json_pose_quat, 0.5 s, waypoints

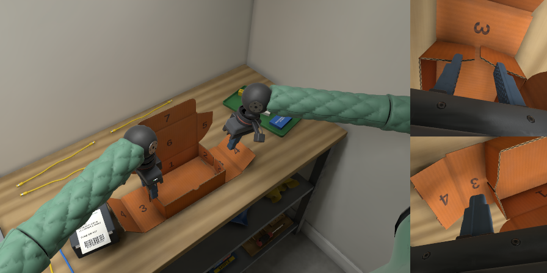R 626 -446 120, 21 19 -96, 17 96 22, 0. L 710 -166 80, 0 -1 -100, 99 -17 0, 46. Base. Camera 184 150 920, 48 -51 -72, -72 -69 1
{"right": {"position": [0.626, -0.446, 0.120], "rotation": [0.098, 0.095, 0.985, 0.105], "gripper": 0.000}, "left": {"position": [0.710, -0.166, 0.080], "rotation": [0.002, 0.766, 0.643, -0.002], "gripper": 0.046}, "base": [0.000, 0.000, 0.000]}

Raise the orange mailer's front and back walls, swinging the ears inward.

{"right": {"position": [0.635, -0.548, 0.091], "rotation": [0.034, 0.089, 0.980, 0.177]}, "left": {"position": [0.710, -0.166, 0.076], "rotation": [0.000, 0.766, 0.643, -0.002]}}
